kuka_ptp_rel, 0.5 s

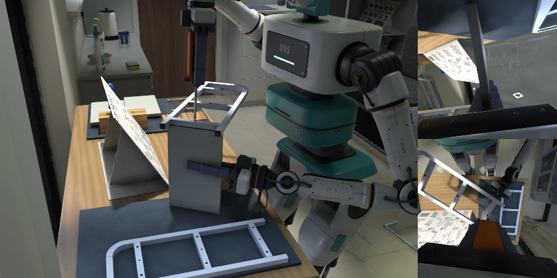R joints 125 0 -93 68 -60 99 -95, 434 49 398, 5 0 -100, 26 96 1, 42. L joints -11 31 -30 118 -15 3 -146, 452 45 157, 76 -64 8, 64 76 2, 12. Torso joints 353. Base. Camera 797 914 675, -37 -82 -43, -91 41 0

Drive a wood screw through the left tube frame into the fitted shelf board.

R: PTP_REL {A1 -0.15, A2 0.08, A3 -0.02, A4 0.39, A5 -0.10, A6 -0.22, A7 0.24}
R: GRIP(32.2)
L: PTP_REL {A1 0.19, A2 0.28, A3 -0.20, A4 -0.12, A5 -0.53, A6 -0.40, A7 -0.40}
L: GRIP(0.1)
